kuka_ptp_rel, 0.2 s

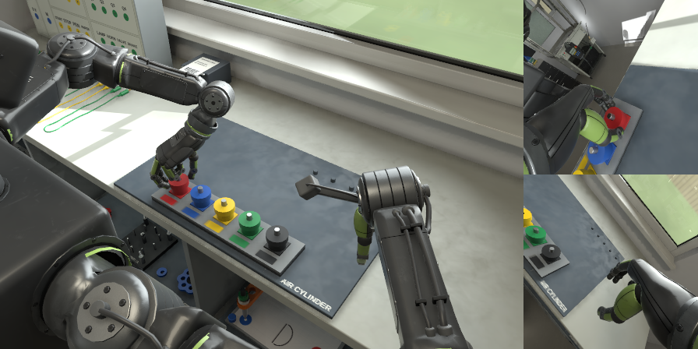R joints 112 86 -102 125 85 -63 20, 410 -322 158, -1 0 -100, 94 35 -1, 58, tips 15 10 124, 24 83 125, 6 83 125, -10 40 66, -21 40 59. L joints 96 20 -108 86 116 -107 -150, 409 136 61, 0 0 -100, 83 -56 0, 43, tips 19 -18 124, 24 -77 125, 5 -76 125, -10 -43 56, -22 -42 51. Torso joints 394. Base. Camera -62 -485 709, 59 48 -65, 61 -79 -2

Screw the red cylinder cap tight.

R: PTP_REL {A1 -0.29, A2 0.20, A3 -0.26, A4 0.18, A5 -0.38, A6 0.45, A7 0.03}
R: GRIP(58.3)
L: PTP_REL {A1 1.13, A2 -0.11, A3 -0.29, A4 0.05, A5 0.99, A6 -0.22, A7 -0.07}
L: GRIP(60.2)
L: SET_thumb({thumb_x -3.2, thumb_y 6.2, thumb_z -0.1})
L: SET_index({index_x -0.3, index_y -5.1, index_z -0.1})
L: SET_middle({middle_x 1.0, middle_y -6.1, middle_z -0.1})
L: SET_ring({ring_x 0.1, ring_y 0.8, ring_z 2.9})
L: SET_little({little_x -0.4, little_y 1.0, little_z 3.0})
SET_torso({t1 3.0})
